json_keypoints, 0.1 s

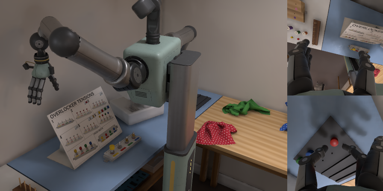R 140 -823 57, 0 -1 -100, -78 -62 0, 37, tips 0 -28 144, 23 101 131, 0 27 146, -23 99 132. L 410 338 429, 0 0 -100, 0 -100 0, 126, tips 0 76 145, 23 -74 147, 0 -74 147, -23 -74 147. Base. Camera -489 1365 1047, 35 -83 -43, -92 -40 2
{"right": {"points": [139.5, -822.4, 176.6, 162.5, -805.2, 56.6, 117.7, -840.9, 56.6], "thumb": [0.0, -28.4, 144.4], "index": [23.0, 100.6, 131.0], "middle": [0.0, 26.6, 146.2], "ring": [-23.0, 99.2, 132.2]}, "left": {"points": [410.4, 337.7, 548.9, 410.1, 264.9, 428.8, 410.0, 411.0, 429.0], "thumb": [0.0, 75.7, 144.9], "index": [23.0, -74.0, 146.6], "middle": [0.0, -74.0, 146.6], "ring": [-23.0, -74.0, 146.6]}, "base": [0.0, 0.0, 0.000]}

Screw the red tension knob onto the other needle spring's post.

{"right": {"points": [139.3, -820.7, 176.3, 162.5, -803.4, 56.3, 117.3, -839.5, 56.3], "thumb": [0.0, -28.3, 144.3], "index": [23.0, 103.5, 128.1], "middle": [0.0, 26.8, 146.3], "ring": [-23.0, 103.2, 128.3]}, "left": {"points": [409.4, 338.1, 549.2, 409.1, 265.2, 429.1, 409.0, 411.3, 429.3]}}
